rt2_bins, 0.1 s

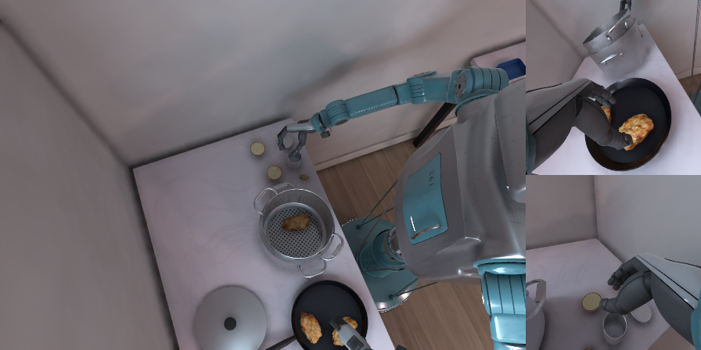R 472 -252 133, 26 56 -79, 91 -42 0, 30, tips 15 24 125, 21 69 125, 4 69 125. L 256 332 93, -6 -15 -99, -77 64 -5, 69, tips 15 -5 124, 21 -88 125, 4 -89 126. Base. Camera 513 338 1380, 3 -36 -93, -100 -8 0

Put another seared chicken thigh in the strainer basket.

0 128 128 128 128 128 128 174 128 128 128 128 128 128 128 128 128 128 128 128 128 128 128 72 128 128 128 128 128 128 128 128 128 128 128 128
